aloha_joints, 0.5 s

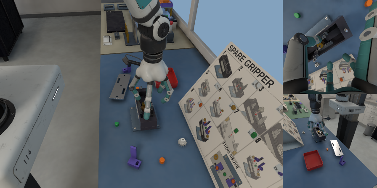R joints -36 28 119 0 32 30, 428 269 97, 0 0 -100, 100 10 0, 76, tips 0 -46 147, 112 -36 130, 27 37 147, -27 38 147, -113 -37 129. Torso joints 760. Camera 364 -261 548, 4 77 -64, 100 -6 0
[-0.629, 0.497, 2.075, 0.004, 0.567, 0.528, 0.48, 0.000, -0.046, 0.147, 0.112, -0.036, 0.130, 0.027, 0.037, 0.147, -0.027, 0.038, 0.147, -0.113, -0.037, 0.129, 0.760]

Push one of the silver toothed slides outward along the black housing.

[-0.663, 0.515, 2.044, 0.004, 0.579, 0.562, 0.48, 0.000, -0.046, 0.147, 0.114, -0.037, 0.129, 0.027, 0.037, 0.147, -0.027, 0.038, 0.147, -0.113, -0.037, 0.129, 0.760]
